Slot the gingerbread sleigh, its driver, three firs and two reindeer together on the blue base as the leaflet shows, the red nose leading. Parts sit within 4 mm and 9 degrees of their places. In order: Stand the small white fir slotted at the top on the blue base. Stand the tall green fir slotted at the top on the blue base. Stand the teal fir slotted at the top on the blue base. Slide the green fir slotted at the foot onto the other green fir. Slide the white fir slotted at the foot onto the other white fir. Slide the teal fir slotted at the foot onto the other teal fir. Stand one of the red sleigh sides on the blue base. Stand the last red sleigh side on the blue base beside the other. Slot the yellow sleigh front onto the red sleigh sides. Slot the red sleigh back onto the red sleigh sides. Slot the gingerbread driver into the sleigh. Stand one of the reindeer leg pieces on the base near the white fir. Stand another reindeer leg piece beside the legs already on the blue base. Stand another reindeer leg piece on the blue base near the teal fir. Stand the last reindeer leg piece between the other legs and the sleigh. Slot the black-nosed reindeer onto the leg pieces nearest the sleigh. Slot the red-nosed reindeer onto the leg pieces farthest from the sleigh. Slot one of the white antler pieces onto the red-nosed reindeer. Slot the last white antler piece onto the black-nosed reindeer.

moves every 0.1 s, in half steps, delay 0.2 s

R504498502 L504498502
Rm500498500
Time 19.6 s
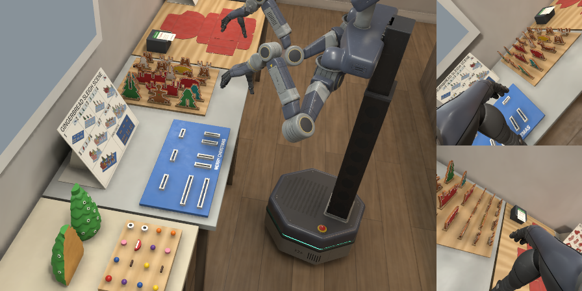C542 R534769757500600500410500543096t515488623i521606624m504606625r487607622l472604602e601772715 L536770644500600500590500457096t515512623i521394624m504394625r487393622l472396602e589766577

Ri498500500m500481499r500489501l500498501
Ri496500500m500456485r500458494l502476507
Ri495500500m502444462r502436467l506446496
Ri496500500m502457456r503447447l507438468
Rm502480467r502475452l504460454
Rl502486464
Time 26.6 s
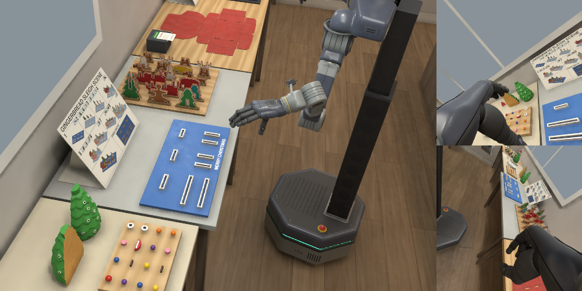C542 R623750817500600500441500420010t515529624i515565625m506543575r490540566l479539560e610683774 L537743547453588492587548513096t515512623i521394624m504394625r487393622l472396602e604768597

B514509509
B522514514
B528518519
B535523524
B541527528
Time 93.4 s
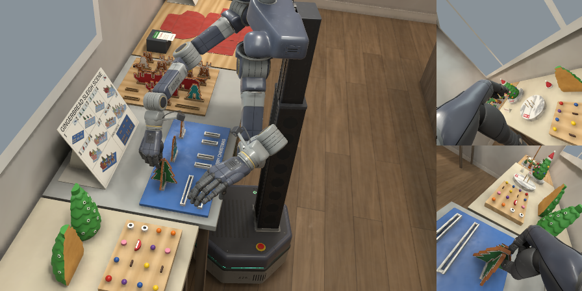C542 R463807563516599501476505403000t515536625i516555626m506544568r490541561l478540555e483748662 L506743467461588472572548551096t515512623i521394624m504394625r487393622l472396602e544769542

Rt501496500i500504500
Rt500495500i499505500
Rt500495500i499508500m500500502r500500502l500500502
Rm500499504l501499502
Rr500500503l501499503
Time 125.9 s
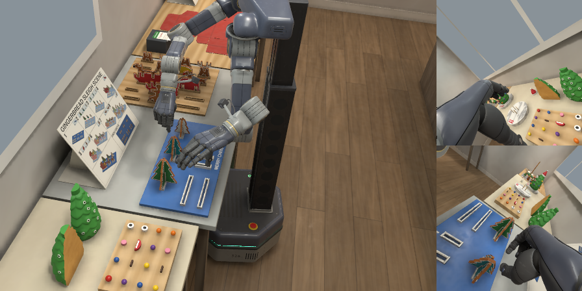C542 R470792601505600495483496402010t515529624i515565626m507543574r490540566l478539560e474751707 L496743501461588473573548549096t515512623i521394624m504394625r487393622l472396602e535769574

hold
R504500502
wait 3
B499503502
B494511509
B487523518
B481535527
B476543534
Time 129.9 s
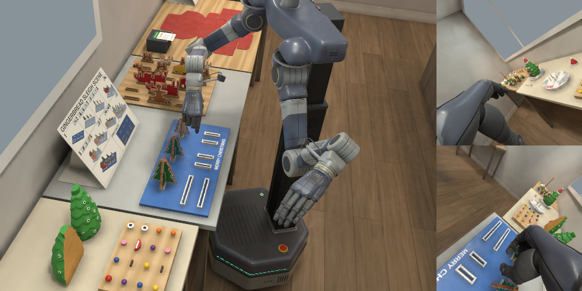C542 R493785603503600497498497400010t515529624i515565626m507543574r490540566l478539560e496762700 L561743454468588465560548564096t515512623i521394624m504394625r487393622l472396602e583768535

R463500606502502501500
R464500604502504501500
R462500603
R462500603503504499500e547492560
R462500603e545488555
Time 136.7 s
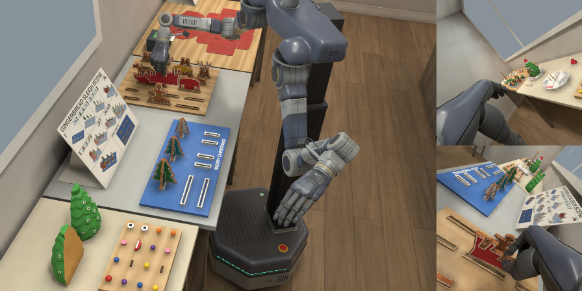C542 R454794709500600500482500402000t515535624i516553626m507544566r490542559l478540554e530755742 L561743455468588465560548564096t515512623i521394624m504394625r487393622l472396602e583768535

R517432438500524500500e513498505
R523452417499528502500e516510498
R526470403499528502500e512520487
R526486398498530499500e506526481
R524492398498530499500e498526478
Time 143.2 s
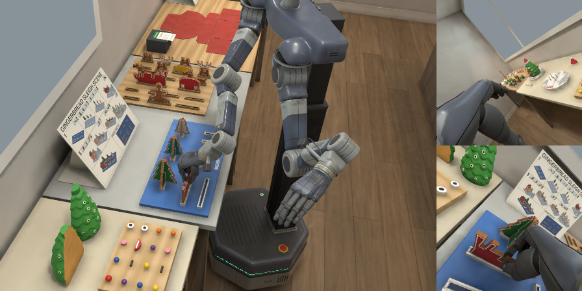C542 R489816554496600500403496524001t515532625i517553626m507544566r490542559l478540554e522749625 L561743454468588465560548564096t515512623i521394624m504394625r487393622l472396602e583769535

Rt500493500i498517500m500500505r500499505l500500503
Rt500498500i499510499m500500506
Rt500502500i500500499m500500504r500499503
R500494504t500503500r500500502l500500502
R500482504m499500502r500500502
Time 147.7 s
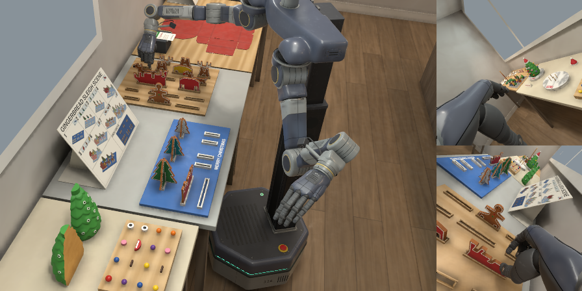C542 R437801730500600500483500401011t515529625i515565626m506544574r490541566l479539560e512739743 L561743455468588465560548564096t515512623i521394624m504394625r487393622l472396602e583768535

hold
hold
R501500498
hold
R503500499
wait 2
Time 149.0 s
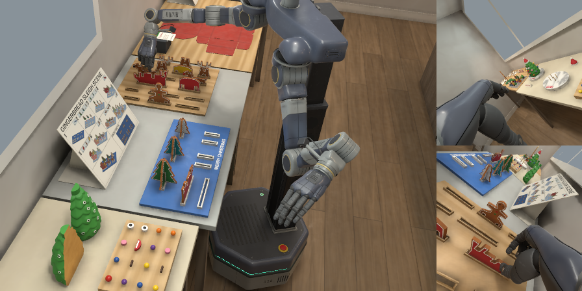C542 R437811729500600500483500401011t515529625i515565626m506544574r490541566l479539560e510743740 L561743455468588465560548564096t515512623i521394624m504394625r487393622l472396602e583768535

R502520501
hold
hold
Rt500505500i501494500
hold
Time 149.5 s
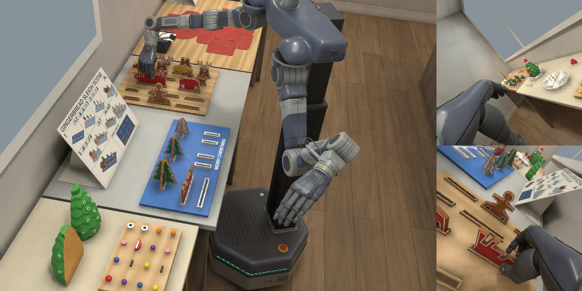C542 R437816729500600500483500401011t515529625i515565626m506544574r490541566l479539560e508745738 L561743455468588465560548564096t515512623i521394624m504394625r487393622l472396602e583768535

Rt500505500i501493500
Rt499505500i500493500
Rt499505500i500493500
Rt500505500i501493500
R502496501t500502500
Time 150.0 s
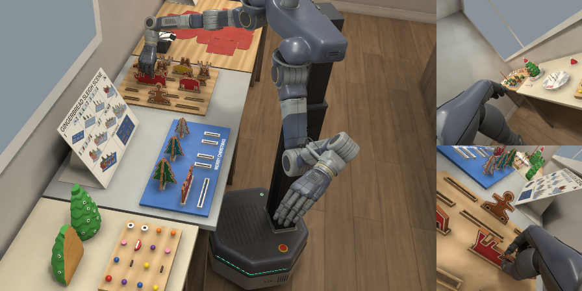C542 R437816729500600500483500401000t515536625i516556626m506544574r490541566l479539560e508745738 L561743455468588465560548564096t515512623i521394624m504394625r487393622l472396602e583768535

R502488501t501505498i501493497m500500499r500500499l500500499e500490506
R502478501t501508497i501493497m501500497r500500497l500500497e502486512
R502462501i501495498
R503452499t501508497m500500497r500500497
R502452501i500497499m500500497r500500497l500500498
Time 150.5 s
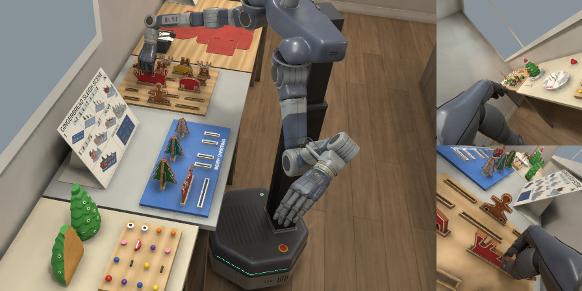C542 R437812729500600500483500401000t515534625i517551626m506544572r490541564l479539557e510743740 L561743455468588465560548564096t515512623i521394624m504394625r487393622l472396602e583768535

R502462501
R503478499m500500497r500500497l500501498
R502492501
R502498501
Rt502509498m500500498r499501499l500501499
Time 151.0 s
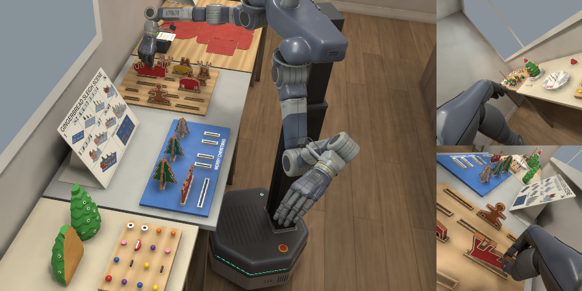C542 R437804729500600500483500401000t515534625i517551625m506544568r491540560l479540555e511740743 L561743455468588465560548564096t515512623i521394624m504394625r487393622l472396602e583768535

R502496501
R502482501
R503464497500502500500
R508444486500508500500e523482522
R515430469500516500500e540484529
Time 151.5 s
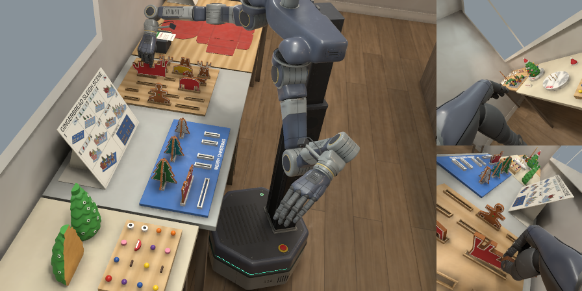C542 R437799729500600500481500402000t515534625i517552626m506544566r490541559l478541554e512739744 L561743455468588465560548564096t515512623i521394624m504394625r487393622l472396602e583768535

R524432445500522500500e551496527
R532444422498524499500e554504522
R538462407497524501500e550508516
R540474402499524502500e543510511
R538484401500524500500e532512506
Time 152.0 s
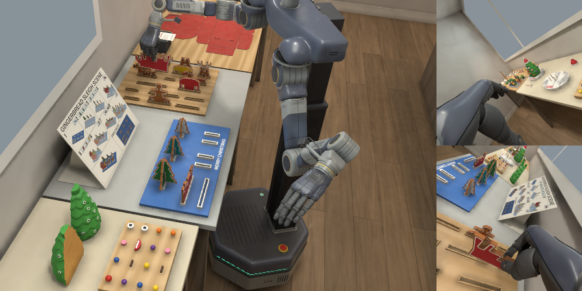C542 R444785713500600500464500407000t515534625i517552626m506544566r490541559l478541554e525738750 L562742455468588464560548564096t515512623i521394624m504394625r487393622l472396602e583768535

R541490400498524499500e523510503
R541494400498526499500e514508502
R541496400497526501500e502506496
R541498400497524501500
R541498400500524500500
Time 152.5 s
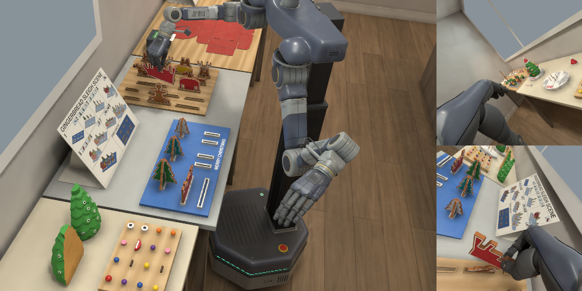C542 R454783685499600500443500418000t515534625i517552626m506544566r490541559l478541554e531740751 L561743455468588465560548564096t515512623i521394624m504394625r487393622l472396602e583769535

R541498400500524500500
R538498401497526501500
R540500402497526501500
R540498402500526500500e429532445
R540498402500524500500e419532428
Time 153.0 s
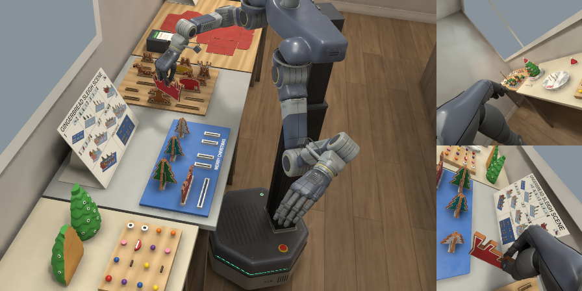C542 R464783658499600500426499433000t515534625i517552626m506544566r490541559l478541554e520746744 L561743455468588465560548564096t515512623i521394624m504394625r487393622l472396602e583768535

R539500404500524500500e419536413
R539500404500526500500e419534396
R538498401499526502500e425528381
R538498401499526502500e434520370
R542498403500524500500e445514363
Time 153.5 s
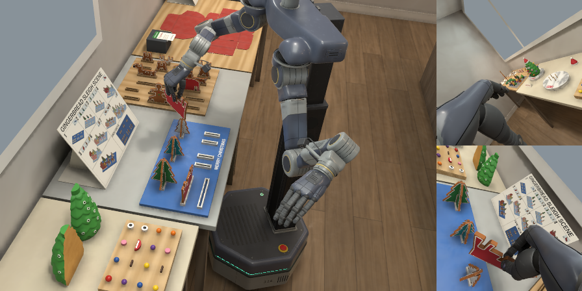C542 R475783628498600501411499454000t515534625i517552626m506544566r490541559l478541554e498755719 L561743454468588465560548564096t515512623i521394624m504394625r487393622l472396602e583768535

R542500401500524500500e458508358
R541500400499524502500e474500358
R540498402499524502500e487494361
R542498403500524500500e501488364
R542502401500524500500e514484370
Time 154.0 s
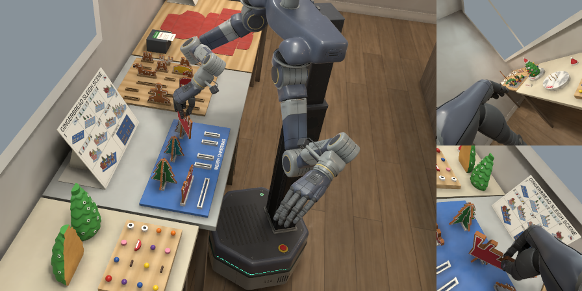C542 R484783603498600501404499474000t515535625i516552626m506544566r490541559l478541554e489756681 L561743454468588465560548564096t515512623i521394624m504394625r487393622l472396602e583769535

R542506401497522501500e526482377
R542510403497522501500e536480385
R541516404500524500500e547478390
R540524406500524500500e557476396
R539532410499522502500e565476403
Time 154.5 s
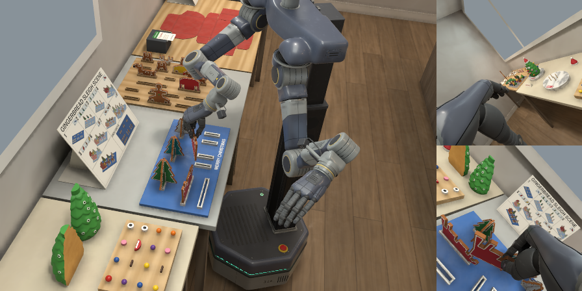C542 R495785576499600502400499497000t515535625i516552626m506544566r490541559l478541554e496751648 L561743454468588465560548564096t515512623i521394624m504394625r487393622l472396602e583768535

R534542417497522501500e572476413
R530554426497522501500e579476422
R523566443497522501500
R518572462498520499500
R510562480500514500500
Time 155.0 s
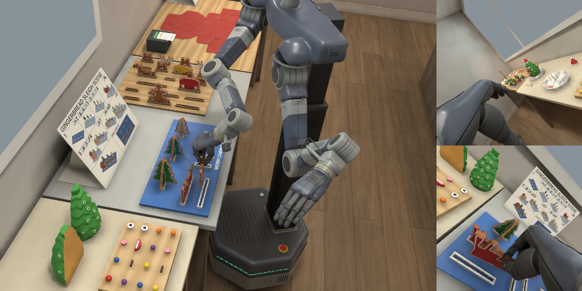C542 R504801553499600503402498521000t515535625i516552626m506544566r490541559l478541554e516745625 L562743454468588465560548564096t515512623i521394624m504394625r487393622l472396602e583769535

R502544494499510502500
R499524502
hold
R500500504498500499500
hold
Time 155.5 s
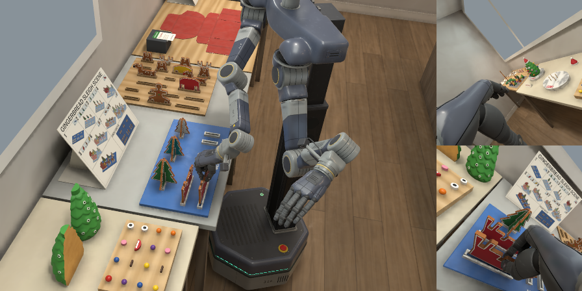C542 R505809551499600503404498527000t515535625i516552626m506544566r490541559l478541554e527743620 L561743454468588465560548564096t515512623i521394624m504394625r487393622l472396602e583769535

hold
hold
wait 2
R500496504
hold
hold
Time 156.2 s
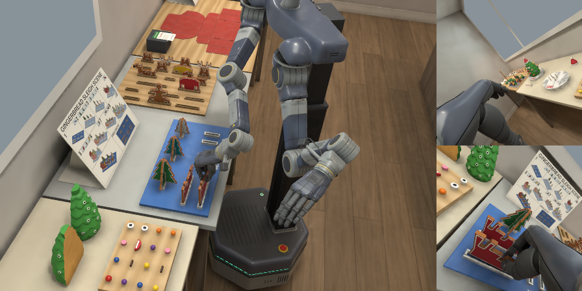C542 R505809551499600502404498527000t515535625i516552626m506544566r490541559l478541554e526744620 L562743454468588465560548564096t515512623i521394624m504394625r487393622l472396602e583769535

hold
R503500503
R505502504501496503500
R505504504
R503504503501496503500
R500508504
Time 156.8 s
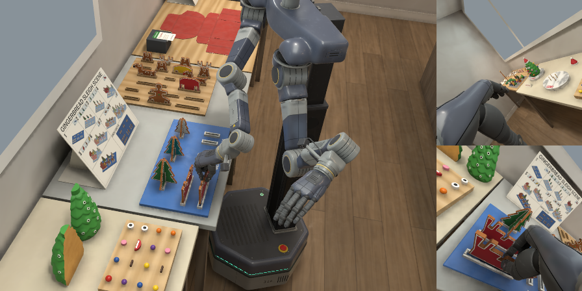C542 R505810551498600503403497525000t515535625i516552626m506544566r490541559l478541554e527744620 L561743454468588465560548564096t515512623i521394624m504394625r487393622l472396602e583769535

R501512503
R501510498
R502504496
R502504501496500500500
R502508505494500500500
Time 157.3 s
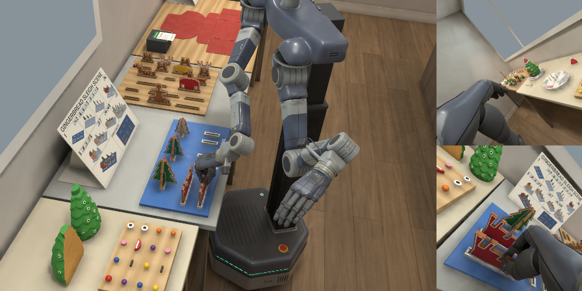C542 R505813550497600503403496524000t515535625i516552626m506544566r490541559l478541554e530744619 L561743454468588465560548564096t515512623i521394624m504394625r487393622l472396602e583769535

R500510511493500501500
R502510512493500501500
hold
hold
hold
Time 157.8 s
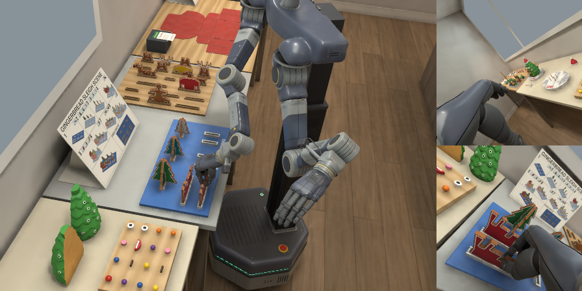C542 R505815551497600498403497524000t515535625i516552626m506544566r490541559l478541554e526748623 L561743454468588465560548564096t515512623i521394624m504394625r487393622l472396602e583769535

Rt501504499i500498500
Rt500501500i500501500
Rt500498500i500501500
Rt500497500i500502500
Rt500496500i499503500
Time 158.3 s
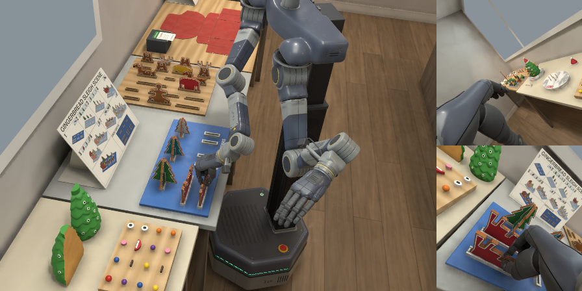C542 R505815551497600498403497524000t515534625i516554626m506544566r490541559l478541554e526748623 L561743454468588465560548564096t515512623i521394624m504394625r487393622l472396602e583769535

Rt500493500i498510500m500500502r500500502l500500501
R501500503i499510500m500501503r500499504l501498503
Rt500498500m500501504r500499505l501499504
Rm500501504r500499505l500500502
Rm500500502r500500502l500500502
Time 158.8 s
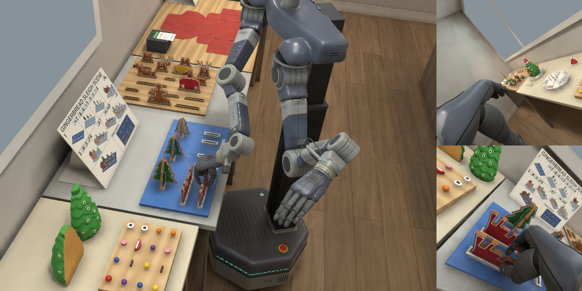C542 R505816551497600498403497524012t515527625i515564626m506545569r490540563l479540557e526748622 L561743454468588465560548564096t515512623i521394624m504394625r487393622l472396602e583769535

Ri500500499m500500502r500500502
Rm500500502
R502488505l501500501
R502472505
R498452510500496500500m500499501
R492430520500492500500l500499501
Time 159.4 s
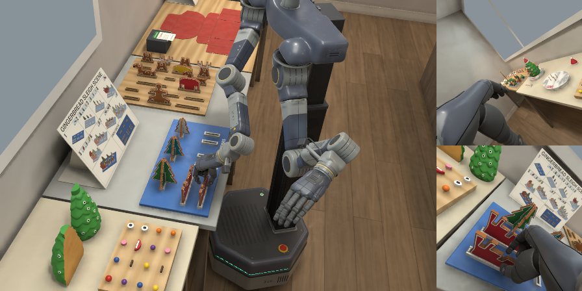C542 R505814551497600498403497524011t515528625i515565625m506545573r490540566l479540559e524748623 L562743454468588465560548564096t515512623i521394624m504394625r487393622l472396602e583769535

R481430542500486500500m500499501e426508543
R466446568500482500500e414520569
R458466589500478500500e418532590
R454480598501478498500e430536603
R454488602501478498500e440532610
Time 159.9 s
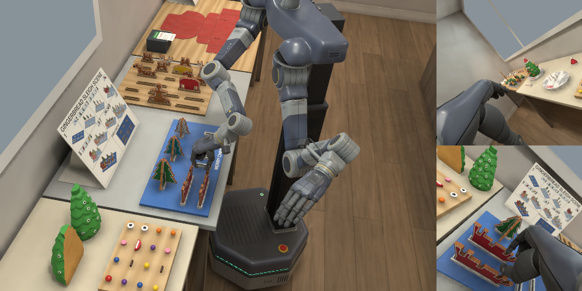C542 R499799562497600497401497513011t515528625i515565625m506544574r490540566l478539560e505752639 L561743454468588465560548564096t515512623i521394624m504394625r487393622l472396602e583769535

R454492602502476501500e452528614
R455496600502476501500e465524619
R457498601501478498500e476520624
R456498603501478498500e487516628
R457500606502478501500e497510630
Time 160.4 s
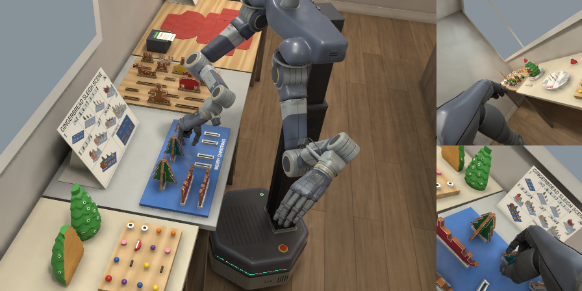C542 R487796589498600497400497490011t515528625i515565625m506544574r490540566l478539560e493760672 L561743454468588465560548564096t515512623i521394624m504394625r487393622l472396602e583768535

R457500606502478501500e507500632
R460498605500478500500e519492635
R461498607500478500500e529482635
R463498608503478499500e537472632
R465498609503478499500e546462626
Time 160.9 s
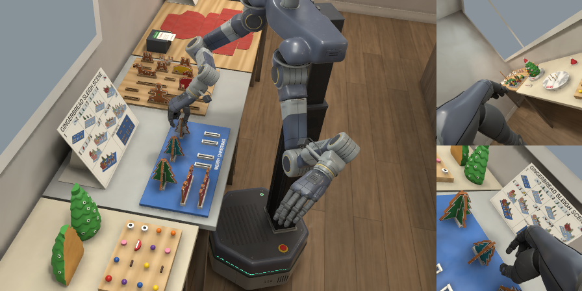C542 R475796617498600497405497469011t515528625i515565625m506544574r490540566l478539560e497760709 L561743454468588465560548564096t515512623i521394624m504394625r487393622l472396602e584768535

R468500610500478500500e554450621
R473500610500478500500e560440613
R475498611500478500500e563426601
R476498611501478498500e563418588
R480500613501478498500e561408574
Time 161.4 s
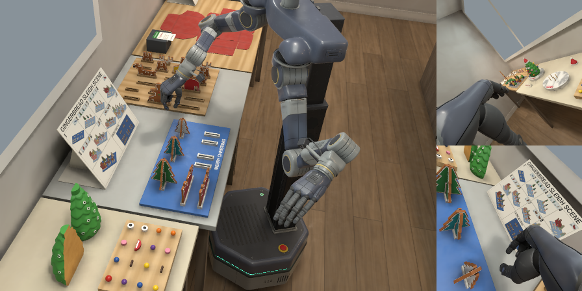C542 R467796646499600497414498449011t515528625i515565625m506544574r490540566l478539560e512745740 L561743455468588465560548564096t515512623i521394624m504394625r487393622l472396602e583768534

R485500611500476500500e553398560
R490500610500476500500
R493500607500478500500
R495498604500480500500
R496498600502480501500
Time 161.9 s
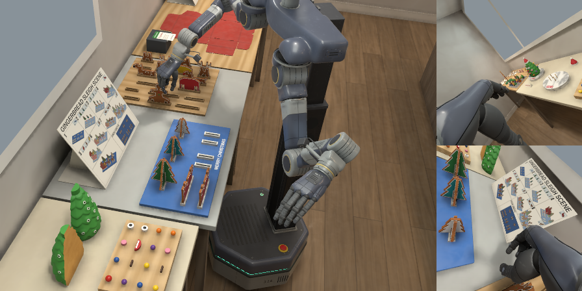C542 R462796676500600498427499432011t515528625i515565625m506544574r490540566l478539560e526718756 L561743455468588465560548564096t515512623i521394624m504394625r487393622l472396602e583768535

R502498602500478500500
R507498604500474500500
R512500609500474500500
R514500609500476500500e539526499
R517500608500476500500e524514499
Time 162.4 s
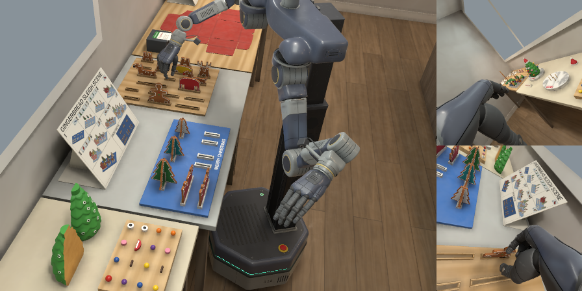C542 R462796705500600499442499419011t515528625i515565625m506544574r490540566l478539560e543723758 L562743455468588465560548564096t515512623i521394624m504394625r487393622l472396602e583768535

R517502608502476501500e512512498
R518506609502476501500e503506499
R521510608502476501500
R524518607503476499500
R524530600501476498500
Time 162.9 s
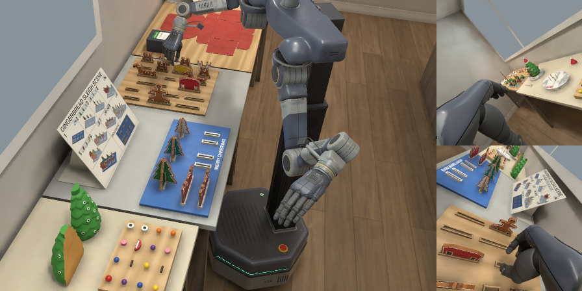C542 R467797735500600499461499408011t515528625i515565625m506544574r490540566l478539560e547726758 L561743455468588465560548564096t515512623i521394624m504394625r487393622l472396602e583768535

R519548586500478500500e458518492
R515558564502480501500
R510554539503484499500
R505540515503490499500
R503520503
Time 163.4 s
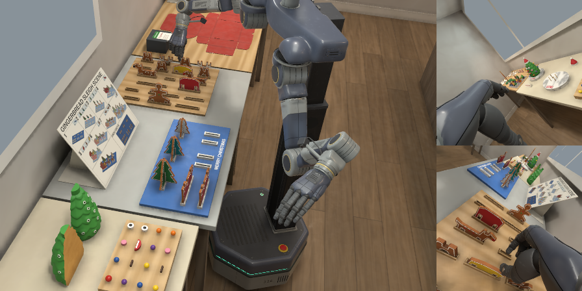C542 R472810758500600499481499402011t515528625i515565625m506544574r490540566l478539560e537732755 L561742455468588464560548564096t515512623i521394624m504394625r487393622l472396602e583768535

hold
hold
hold
hold
hold
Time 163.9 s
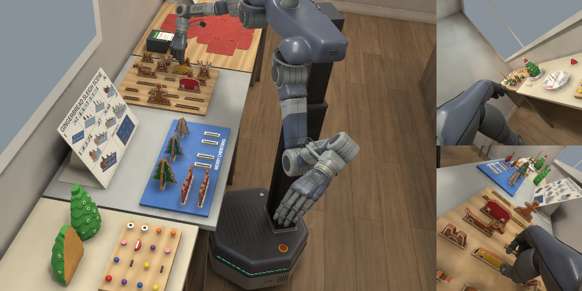C542 R472812758500600500483500401011t515528625i515565625m506544574r490540566l478539560e535733755 L561743455468588465560548564096t515512623i521394624m504394625r487393622l472396602e583768535

R500500500
R501500498
R501500498
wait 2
R502514501
R503530499
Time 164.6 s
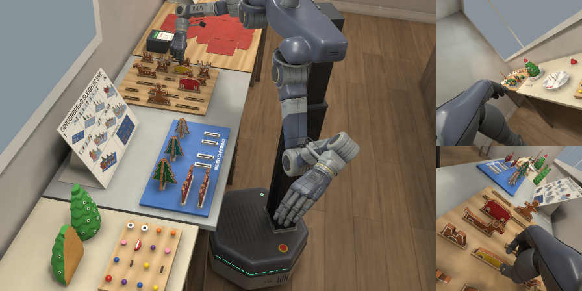C542 R472812758500600500483500401011t515528625i515565625m506544574r490540566l478539560e535734754 L561743455468588465560548564096t515512623i521394624m504394625r487393622l472396602e583768535

R503538499
R502536501
R502520501
R502506501
hold
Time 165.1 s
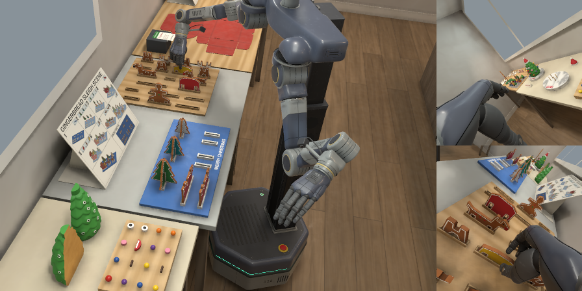C542 R472820758501600500483500401011t515528625i515565625m506544574r490540566l478539560e532738752 L561743455468588465560548564096t515512623i521394624m504394625r487393622l472396602e583768535

Rt500507499i500496500
hold
hold
Rt500504500i500496500
Ri500496500
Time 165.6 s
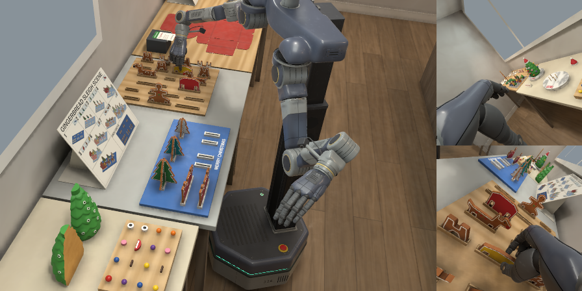C542 R472821758500600500483500401004t515534624i516561625m506544574r490540566l478539560e532738752 L561743455468588465560548564096t515512623i521394624m504394625r487393622l472396602e583768535

Rt500503500
Rt500504500i500496500
Rt500504500i500496500
Rt501500500i500499500
Rt501503498i501496498m500500499r500500499l500501499
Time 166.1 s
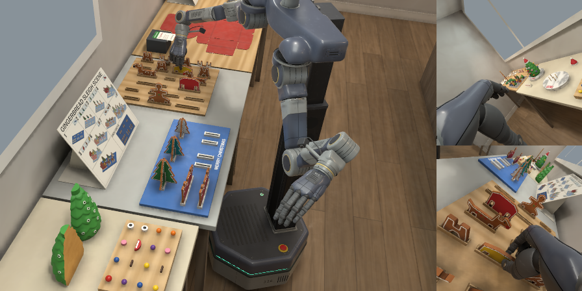C542 R472821758500600500483500401000t515538624i516557626m506544574r490540566l478539560e532738752 L561743455468588465560548564096t515512623i521394624m504394625r487393622l472396602e583768535

R503494499m500500497r500500497l501500498
R503484499t500506499i501495499l501500497e508486507
R502470501m500500497r500500497l501500497e513478510
R502456501m500500497r500501498e517472511
R502450501r500501498
